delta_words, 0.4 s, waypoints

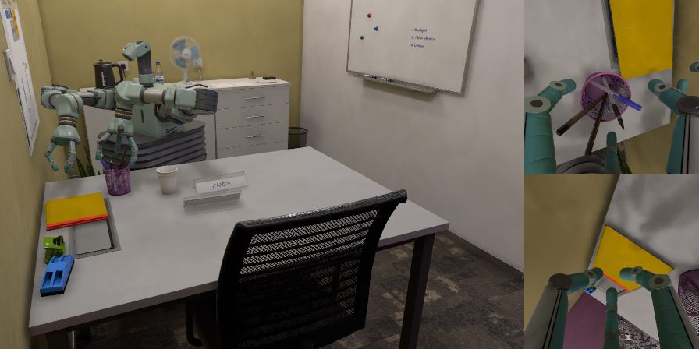R -693 501 1374, 2 82 -58, 92 20 33, 29, tips 0 -23 146, 19 11 146, -20 12 146. L -536 495 1455, -21 95 -25, -65 -32 -68, 115, tips 0 66 146, 56 -32 147, -57 -33 147. Base. Camera 625, 0 36 93, 100 0 0

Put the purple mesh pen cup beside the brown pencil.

R right 0 tipaway 0 open 1t500500500i500501500m500500500 L right 1 down 49 tipaway 0 open 1t500500501i500500500m501500500 B500500500
